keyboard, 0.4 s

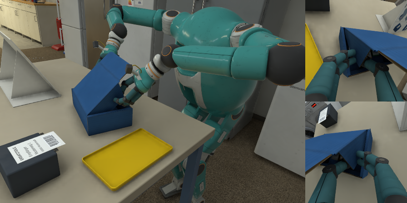R -203 327 857, -27 71 -65, -64 37 67, 2, tips 0 -11 146, 12 8 146, -12 9 147. L -92 329 665, -70 71 9, -25 -36 90, 0, tips 0 9 146, 12 -8 145, -12 -6 147. Base. Camera 443, 3 45 89, 100 -7 0

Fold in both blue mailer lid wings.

R> z22 thumb 0 -11 0 index 0 14 0 middle 0 14 0
